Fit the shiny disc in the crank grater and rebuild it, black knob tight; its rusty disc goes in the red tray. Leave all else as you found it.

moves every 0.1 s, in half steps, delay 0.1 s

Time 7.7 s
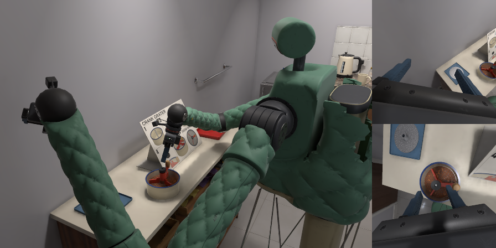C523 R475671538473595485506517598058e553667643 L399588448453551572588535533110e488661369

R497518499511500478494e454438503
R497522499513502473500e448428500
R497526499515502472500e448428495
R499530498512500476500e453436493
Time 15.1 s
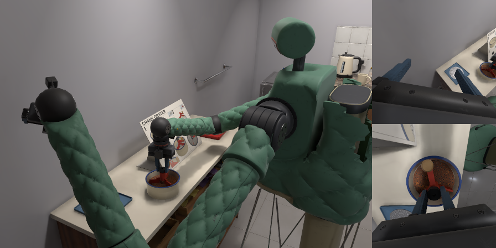C523 R473685537500600499596499471031e545668634 L399588448453551572588535533110e488661369

R504496500501408502500
R504496500500388500500
R504496500501386502500
R504496500499386503500
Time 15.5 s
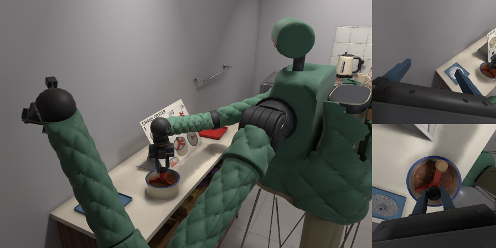C523 R473685537500600499594500534031e542657640 L399588448453551572588535533110e488661369

R504496500498386501500
R506496499500384500500
R506496499499386503500
R506496499498388501500
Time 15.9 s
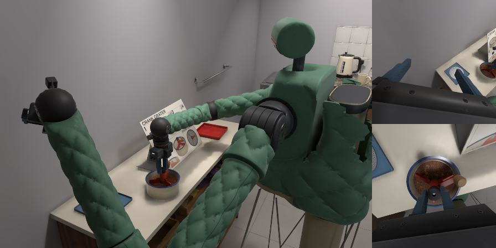C523 R473685537500600500539500592031e539646644 L399588448453551572588535533110e488661369

R506496499498384501500
R506496499498384501500
R506496499500388500500
R505496502500386500500
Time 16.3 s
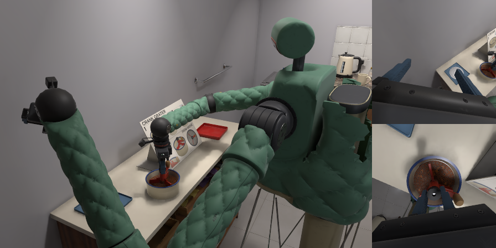C523 R473685537500600500458500591031e536636646 L399588448453551572588535533110e488661369

R505496502498386501500
R505496502500388500500
R505496502500388500500
R505496502500386500500
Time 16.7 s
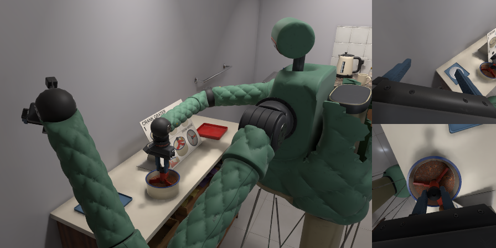C523 R473685537500600500405500530031e535628648 L399588448453551572588535533110e488661369

R505496502500384500500
R505496502500386500500
R505496502500388500500
R505496502500386500500
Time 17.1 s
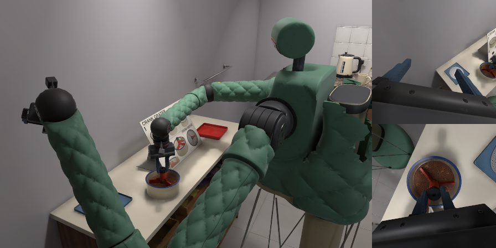C523 R473685537500600500413500450031e533621648 L399588448453551572588535533110e488661369

R503496501500386500500
R503496501500384500500
R503496501498384501500
R503496501498388501500
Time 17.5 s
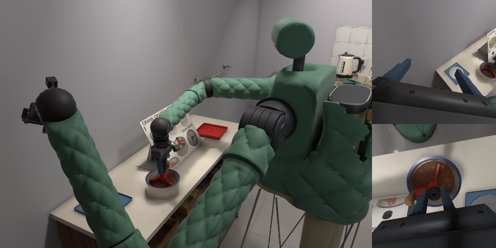C523 R473685537500600500479500402031e532615648 L399588448453551572588535533110e488661369

R503496501498386501500
R504496500498386501500
R504496500498392501510
R504496500498432501503
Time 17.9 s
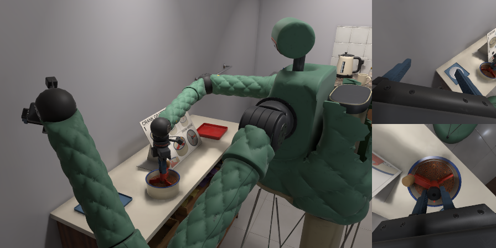C523 R473685537500600500558500419031e531610648 L399588448453551572588535533110e488661369

R504496500498484501508
R504496500498544501500
R504496500498590501500
R504496500499610498500
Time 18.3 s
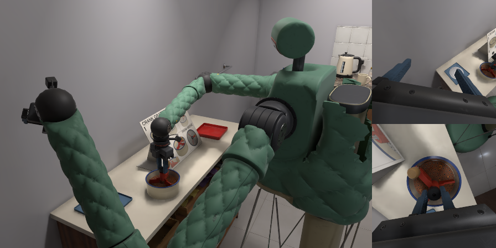C523 R473685537500600500556500417038e532611648 L399588448453551572588535533110e488661369

R503496501499614498500
R502496499500612500500
R502498499500614500500
R503498501500612500500e504542495
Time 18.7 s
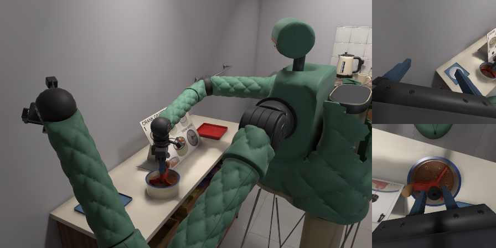C523 R473684537500600500477500403039e532616648 L399588448453551572588535533110e488661369

R503498501500614500500
R503498501500614500500
R503498501500616500500
R503498501500612500500
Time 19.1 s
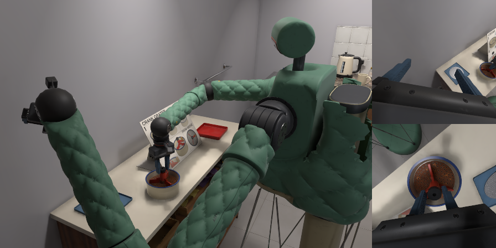C523 R473685537500600499412500452039e534624648 L399588448453551572588535533110e488661369

R503498501500612500500
R503496501500612500500
R504498500500614500500
R502498499500614500500
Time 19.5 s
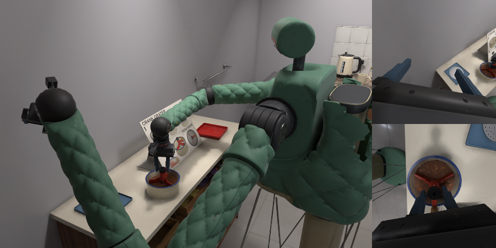C523 R473685537500600499405501532039e536631647 L399588448453551572588535533110e488661369

R503498501502612499500
R503496501502612499500
R503496501500614500500
R504498498500614500500
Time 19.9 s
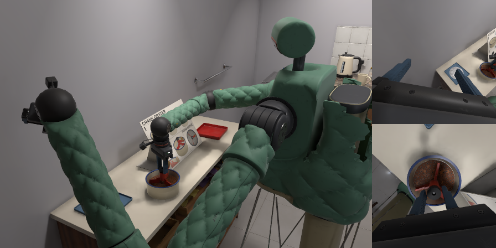C523 R473685537501600499460501591039e537639646 L399588448453551572588535533110e488661369

R504498500500614500500
R503498501500610500500
R503498501502612499500
R502498499502614499500
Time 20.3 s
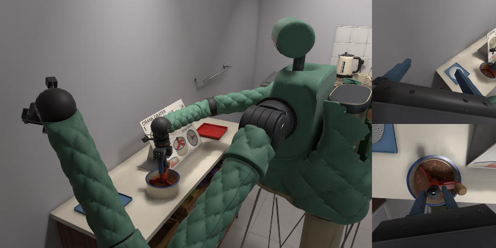C523 R473685537500600499540501592039e540648644 L399588448453551572588535533110e488661369

R502498499500614500500
R503498501500614500500e509558470
R504496500502612499500
R504498498502612499500
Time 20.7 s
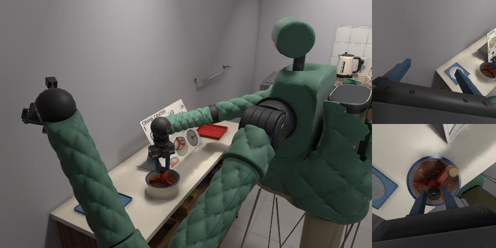C523 R473685537500600499595500532039e542659639 L399588448453551572588535533110e488661369

R502498499500606500488
R503498501500566500500e502524483
R503498501500528500500e495494498
hold
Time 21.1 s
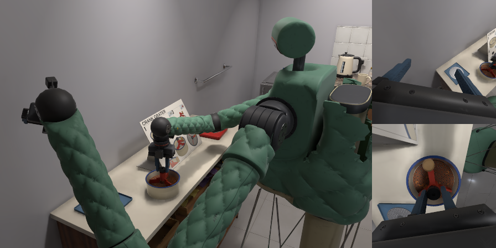C523 R473685537500600499596499472031e544665636 L399588448453551572588535533110e488661369

hold
hold
hold
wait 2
R504496500501454502490
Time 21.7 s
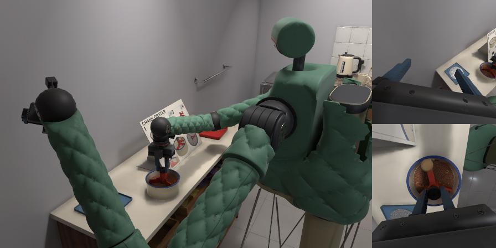C523 R473685537500600499596500471031e544664636 L399588448453551572588535533110e488661369

R504496500501406502500
R504496500501384502500
R504496500501384502500
R504496500501384502500
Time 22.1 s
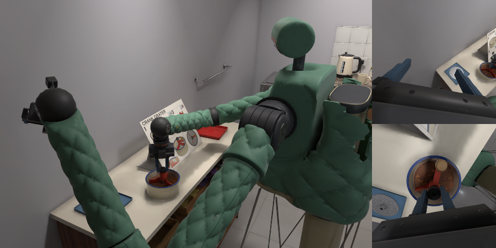C523 R473685537500600499595500533031e541653641 L399588448453551572588535533110e488661369

R504496500501384502500
R504496500499382503500
R504496500498382501500
R504496500498384501500
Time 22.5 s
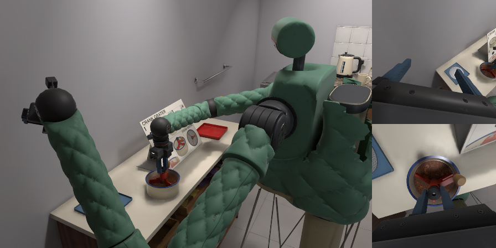C523 R473685537500600500540500592031e538643645 L399588448453551572588535533110e488661369

R504496500498384501500
R504496500498386501500
R504496500498386501500
R504496500498384501500
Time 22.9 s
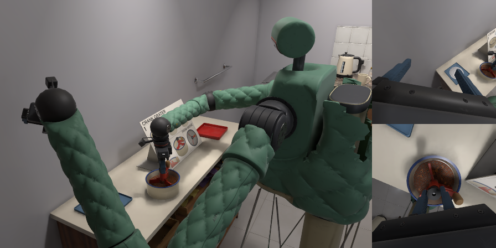C523 R473685537500600500458500591031e536633647 L399588448453551572588535533110e488661369

R504496500498386501500
R504496500498384501500
R504496500498384501500
R504496500500386500500
